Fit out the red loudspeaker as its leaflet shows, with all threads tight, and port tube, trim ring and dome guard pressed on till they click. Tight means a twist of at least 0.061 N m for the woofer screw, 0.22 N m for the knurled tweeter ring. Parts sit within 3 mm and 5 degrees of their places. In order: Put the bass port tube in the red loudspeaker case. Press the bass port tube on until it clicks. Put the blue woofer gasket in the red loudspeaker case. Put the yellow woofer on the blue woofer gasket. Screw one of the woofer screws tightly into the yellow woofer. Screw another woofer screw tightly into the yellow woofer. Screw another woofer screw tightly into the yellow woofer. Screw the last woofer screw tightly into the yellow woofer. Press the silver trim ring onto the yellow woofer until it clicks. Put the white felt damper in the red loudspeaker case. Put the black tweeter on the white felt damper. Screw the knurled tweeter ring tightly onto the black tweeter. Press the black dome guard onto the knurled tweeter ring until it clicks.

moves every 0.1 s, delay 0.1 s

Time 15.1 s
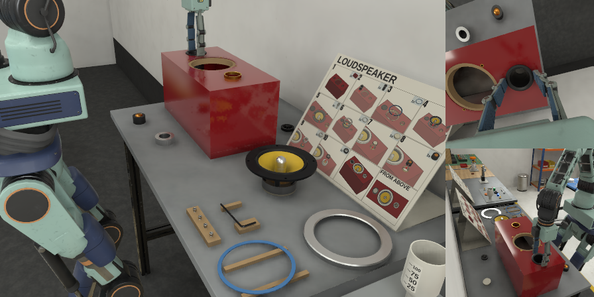C528 R478583587499600499458500591070e440470521

hold
R501501500
R501499500
R500498500
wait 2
R501498500500500500514
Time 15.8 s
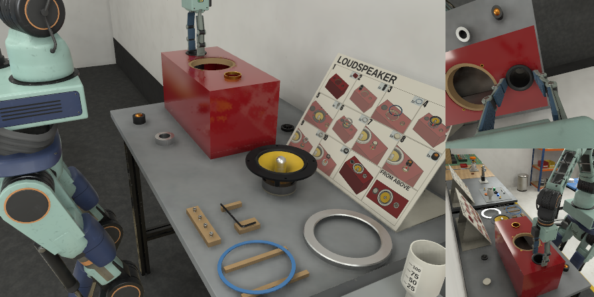C528 R478583587499600499458500591070e440470521

R501498500500500500512
R500499500
hold
R501497499500501500500
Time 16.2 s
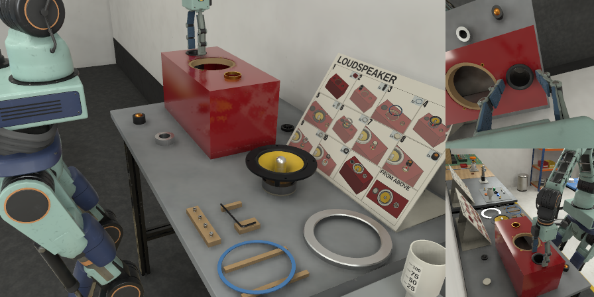C528 R478582587499600499458500591082e440470521

R505489496
R512484485500502500460
R518485468499504501460
R521489454499506502460
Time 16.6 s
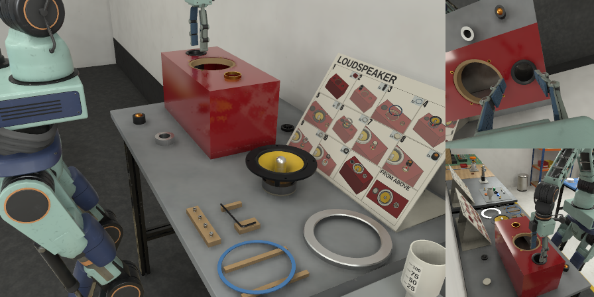C528 R482578582499600499460500592071e440468519

R521492449499506502460
R518495447499506501469
R515496447499506501500
R514497446499506501500
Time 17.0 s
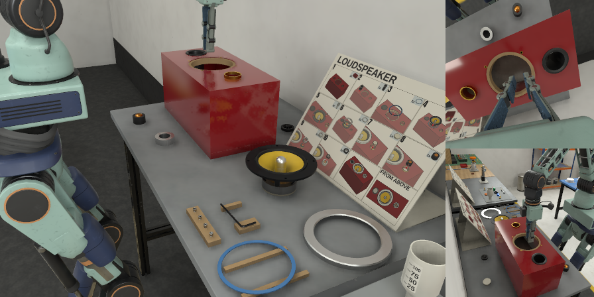C528 R490574560497600499469500595020e440462507

R513498445499506501500
R512499444499506502500
R511500444499506502500
R510501446499506501500
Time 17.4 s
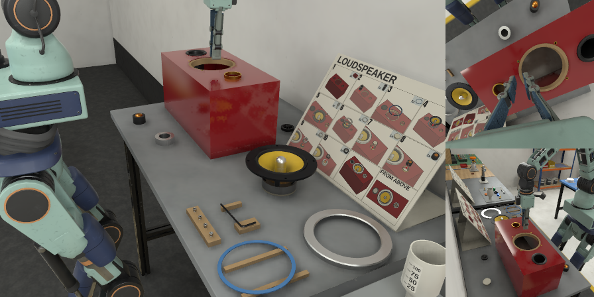C528 R496574536495600499477500597020e438457497

R510501445498506501500
R509501444498506501500
R508502443499506502500
R507503444499506502500
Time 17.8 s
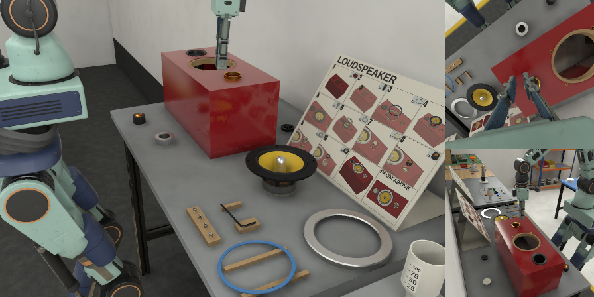C528 R500574513493600498486501599020e437454489

R507503444499506501500
R507504444499506501500
R506505443499506501500
R506506445499506502500
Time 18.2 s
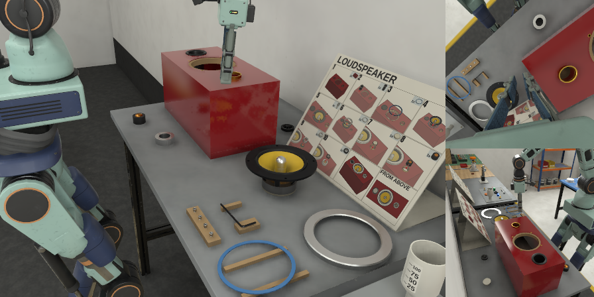C528 R503576488491600499495501600020e439454481

R505506445499506502500
R505507444499506501500
R504508444499506501500
R504508444499506501500
